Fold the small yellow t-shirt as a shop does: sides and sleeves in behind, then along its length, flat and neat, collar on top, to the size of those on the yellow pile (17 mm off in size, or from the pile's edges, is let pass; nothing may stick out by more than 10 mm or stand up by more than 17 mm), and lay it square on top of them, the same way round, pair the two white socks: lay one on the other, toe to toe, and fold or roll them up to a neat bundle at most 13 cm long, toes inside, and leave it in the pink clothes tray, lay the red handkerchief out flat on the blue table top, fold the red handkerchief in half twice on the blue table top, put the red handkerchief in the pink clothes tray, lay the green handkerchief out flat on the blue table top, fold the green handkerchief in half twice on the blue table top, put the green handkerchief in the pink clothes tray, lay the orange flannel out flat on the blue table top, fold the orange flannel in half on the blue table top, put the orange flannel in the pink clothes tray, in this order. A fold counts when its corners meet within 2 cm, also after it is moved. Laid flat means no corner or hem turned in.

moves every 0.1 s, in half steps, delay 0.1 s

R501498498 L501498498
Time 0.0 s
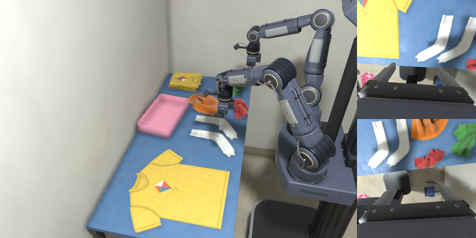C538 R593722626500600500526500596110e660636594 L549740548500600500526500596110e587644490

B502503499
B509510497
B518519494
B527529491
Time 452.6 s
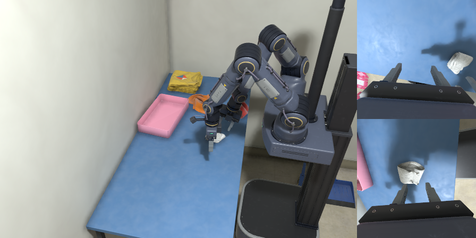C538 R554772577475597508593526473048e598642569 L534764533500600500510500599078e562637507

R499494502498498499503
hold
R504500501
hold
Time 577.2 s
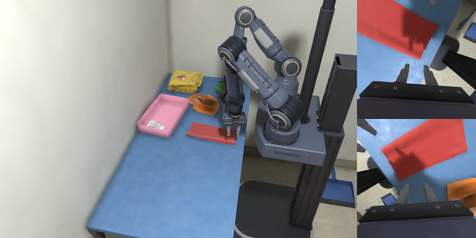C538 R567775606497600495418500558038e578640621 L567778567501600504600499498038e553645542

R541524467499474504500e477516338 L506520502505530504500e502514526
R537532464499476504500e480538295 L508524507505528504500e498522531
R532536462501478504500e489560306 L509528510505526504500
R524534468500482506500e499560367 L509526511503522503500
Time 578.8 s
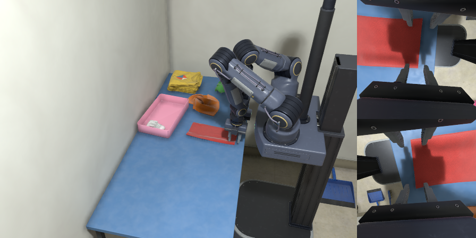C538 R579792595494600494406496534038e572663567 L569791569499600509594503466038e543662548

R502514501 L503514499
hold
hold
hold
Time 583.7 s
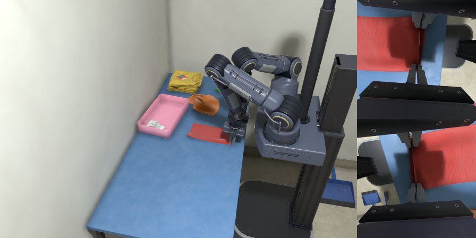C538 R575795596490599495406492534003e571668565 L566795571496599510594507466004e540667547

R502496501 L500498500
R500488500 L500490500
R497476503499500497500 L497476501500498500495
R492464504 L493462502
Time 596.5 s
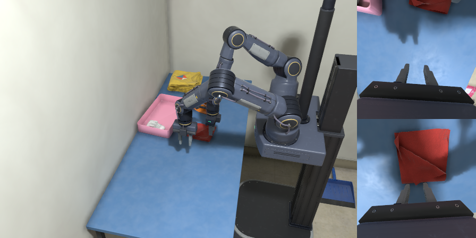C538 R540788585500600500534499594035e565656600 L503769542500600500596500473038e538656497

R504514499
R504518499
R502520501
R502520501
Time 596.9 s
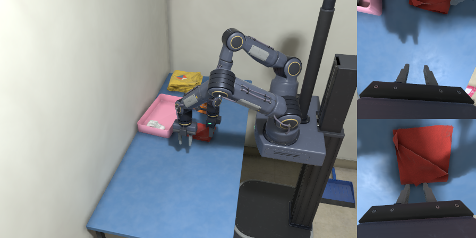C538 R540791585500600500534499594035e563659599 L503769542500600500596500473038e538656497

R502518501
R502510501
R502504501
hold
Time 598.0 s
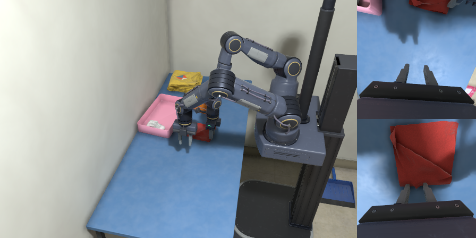C538 R540794585501600500534500594031e562661599 L503769542500600500596500473038e538656497

R502498501
hold
hold
R502498501500500500495
hold
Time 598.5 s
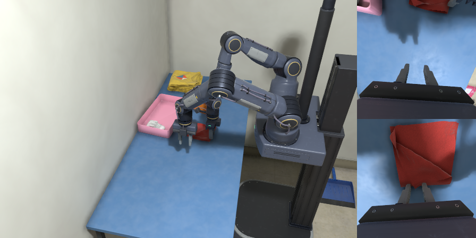C538 R540794585501600500534500594025e562661599 L503769542500600500596500473038e538656497

hold
hold
R502500501499500502495
hold
hold
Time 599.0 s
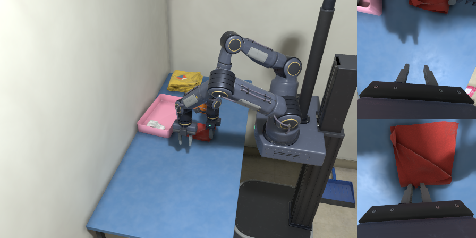C538 R540794585500600499534500594020e562661599 L503769542500600500596500473038e538656497

hold
R502498501500500500495
hold
hold
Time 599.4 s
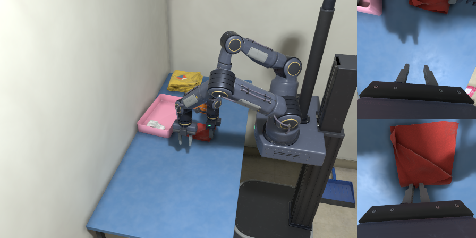C538 R540794585500600500534500594015e562661599 L503769542500600500596500473038e538656497

hold
R501498503500500500495
hold
R502500501
hold
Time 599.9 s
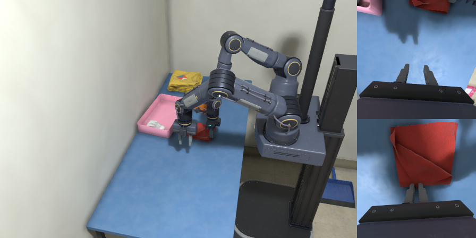C538 R540794585500600500534500594010e562661599 L503769542500600500596500473038e538656497

R502498501502500501495
R502498501502500501495
R504498501500500500500
hold
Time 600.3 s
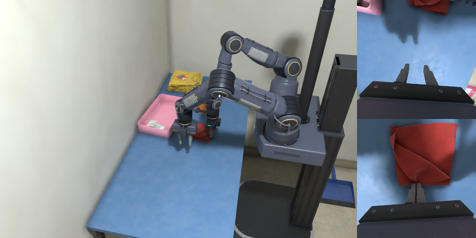C538 R540794585500600500534500594002e562661598 L503769542500600500596500473038e538656497

hold
hold
hold
R502500501
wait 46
R502494501
R499488502
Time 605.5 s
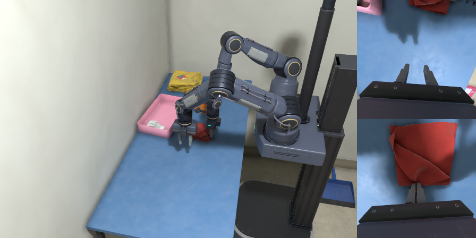C538 R540794585500600500534500594002e562661599 L503769542500600500596500473038e538656497

R499482504
R501476504
R501474504
R499476504
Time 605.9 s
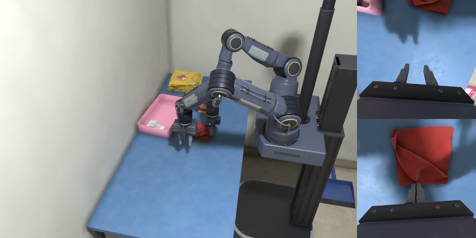C538 R540790586500600500534500594002e564657600 L503769542500600500596500473038e538656497

R499480504
R501484504
hold
hold
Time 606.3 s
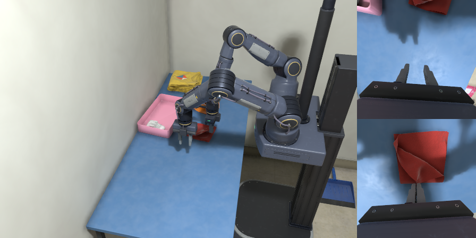C538 R540786586500600500534500594002e565655602 L503769542500600500596500473038e538656497

hold
hold
R499494504498500499500
R495488509497500497500
R491482514493500496500
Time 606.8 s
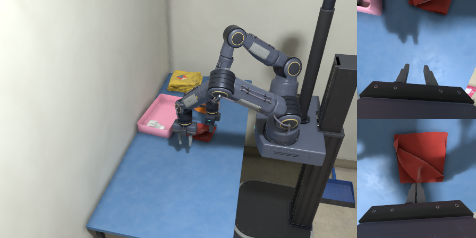C538 R539786587501600499534500594002e565655604 L503769541500600500596500473038e538656497

R490480518489500494500
R488480523490500492500
R487482525490500492500
R485484527488500492500
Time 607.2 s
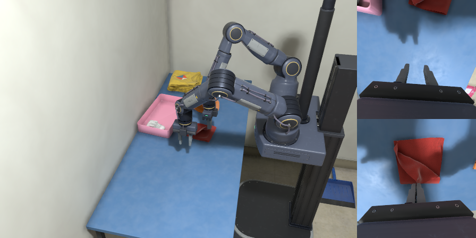C538 R536782591506600493534505594002e566655617 L503769542500600500596500473038e538656497

R484488528488498492500
R482490530488498492500
R480492529488498492500
R482494528489500490500
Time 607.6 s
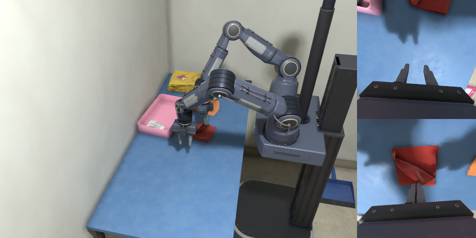C538 R532779597512598484533511594002e566659629 L503769542500600500596500473038e538656497

R482496528489500490500
R482500530488498492500
R482504530488498492500
R482510528490498492500
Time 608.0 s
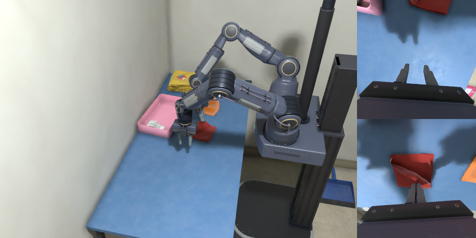C538 R528779603519595476533517593002e565665638 L503769542500600500596500473038e538656497

R482512528489498494500
R483514526489498494500
R483516526488498492500
R485518525490498492500
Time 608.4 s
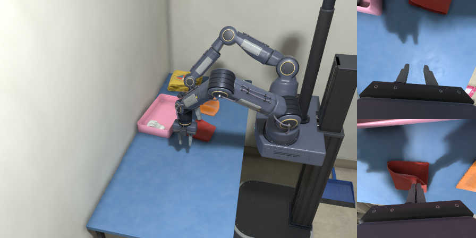C538 R524782609524592468533523592002e564675643 L503769542500600500596500473038e538656497

R485520525492498493500
R487522521491496495500
R487526519491496495500
R490528516493498496500
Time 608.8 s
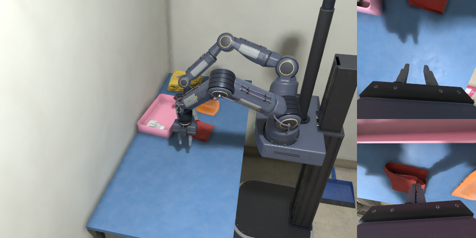C538 R520787614530588463532528591002e562685645 L503769542500600500596500473038e538656497

R494526511495500496500
R497522508
R499516504
R500508500
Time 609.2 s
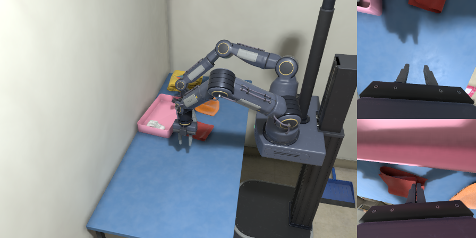C538 R519792616532586460533530590002e561692645 L503769542500600500596500473038e538656497

hold
hold
R501496503502500501512
R499494504502500501518
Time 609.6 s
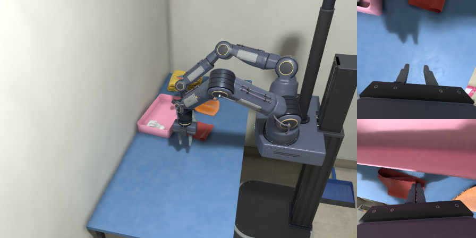C538 R519793616532586460533529590002e561692644 L503769542500600500596500473038e538656497

R497492503
R497492503501500503524
R499494504
R498496506503500503500
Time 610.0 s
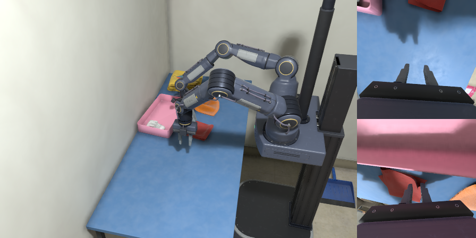C538 R518792617531587461532529590026e561691644 L503769542500600500596500473038e538656497

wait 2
R502498501
hold
R502498501500500500503
R499494504504498501500 L502500507
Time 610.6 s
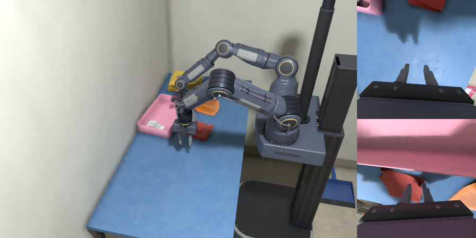C538 R517792618531587462532528590026e561691644 L503769542500600500596500473038e538656497

R495488509507494504506 L501502517500502500497
R492480516511488510500 L499504527500504500500
R492476518513484513507 L501504536500504500500
R493474515512478515500 L501504540502504501500
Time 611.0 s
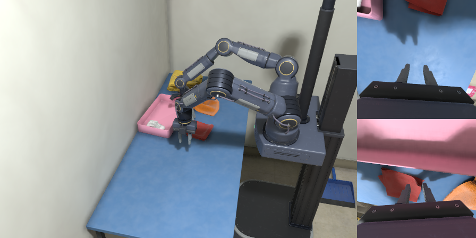C538 R515788621528592471523523594034e561685643 L503770547500600500596500471035e536657500

R497476508510474514500 L500504542502506501500
R499478504508472513500e508470496 L499504540502506501500
R500478500506472513500e507474498 L499504540502506501500
R501478498506470513500 L499504540503506499500
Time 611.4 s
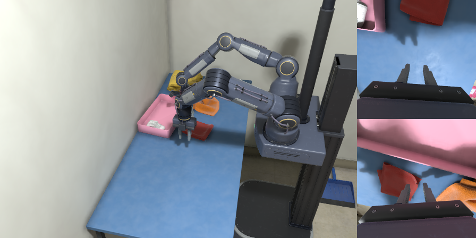C538 R515784622523596482502518598034e562678642 L502771556500600501594500467035e534660505

R503480497506470513500 L500504538503508499500
R503482497504470512500 L500504538503508499500
R503484497504470512500 L500504538503506499500
R501486496504470512500 L499504535504506499500
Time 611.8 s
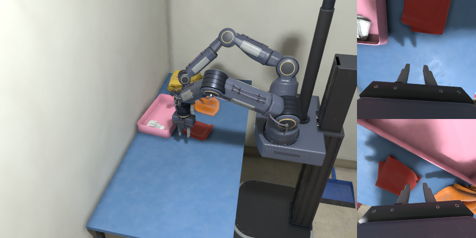C538 R515780621517598490479514597034e564672640 L502772564502600503593500462035e532664510

R501486496504470512500 L499504535504506501500
R501490496504472512500 L502504532502506501500
R501492498504470512500 L499504534503506499500
R501494498504470512500 L500506532503506499500
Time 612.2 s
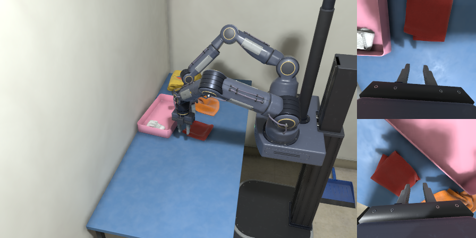C538 R515778621509600497454507589034e565667640 L501774572502600505591500458035e531667514

R501498498501470511500 L500506532502504501500
R501498496499470508500 L501506530502504501500
R501498498497468508500 L499506529502504501500
R501500496496468507500 L499508529502504501500
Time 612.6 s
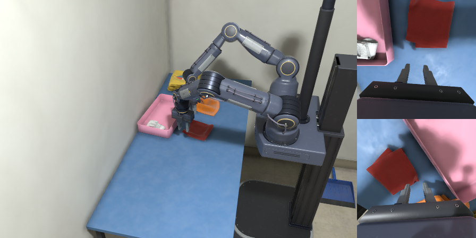C538 R514778620503600497435504576034e567666641 L501775579502600506589501455035e530670519

R501502498496470507500 L499508529500504500500
R503502497497470508500 L499508527501504498500
R501500496497468508500 L502508526503504499500
R501500496496470507500 L501508523502504501500
